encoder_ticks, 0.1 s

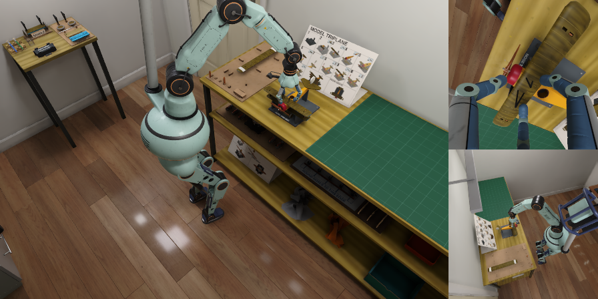R joints 23 26 105 4 42 -38, 435 -188 931, 0 0 -100, 98 21 0, 64, tips 0 -40 147, 35 20 147, -35 20 147. Torso joints 277. Base. Camera -410 -1110 2016, 30 57 -77, 86 -51 -4
2306,2347,3239,2095,2526,1621,64,0,-40,147,35,20,147,-35,20,147,277,0,0,2048

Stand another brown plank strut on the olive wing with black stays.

2305,2329,3242,2096,2537,1616,41,0,-27,147,24,14,147,-24,14,147,277,0,0,2048
